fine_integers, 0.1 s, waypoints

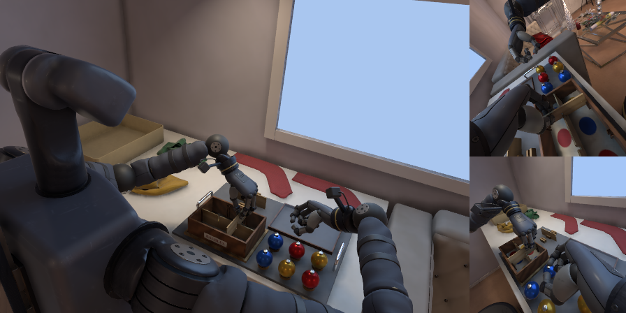R 516 -210 925, -40 58 -71, 82 57 1, 4, tips 18 33 106, 18 61 108, 6 43 75, -10 40 66, -21 39 60. L 533 -37 870, -6 -5 -100, -13 99 -4, 0, tips 16 -39 124, 24 -53 125, 7 -53 125, -10 -43 56, -22 -42 51. Base. Camera -157 -460 1522, 73 49 -49, 58 -81 6
51590,-21009,92537,-11183,-21342,-4683,408,1767,3320,10608,1814,6125,10754,616,4331,7454,-989,4038,6587,-2133,3912,5965,53307,-3734,87012,1904,-30671,702,0,1555,-3919,12392,2373,-5254,12544,678,-5278,12483,-1046,-4254,5566,-2194,-4180,5072,0,0,0

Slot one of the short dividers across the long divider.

51639,-20926,92534,-11182,-21342,-4681,372,1706,3296,10646,1791,6065,10761,611,4329,7463,-991,4040,6584,-2107,3914,5981,53368,-3700,84781,1920,-30684,712,0,1689,-4967,12039,2258,-4594,12238,608,-4718,12211,-977,-4210,5611,-2117,-4078,5133,31,0,5
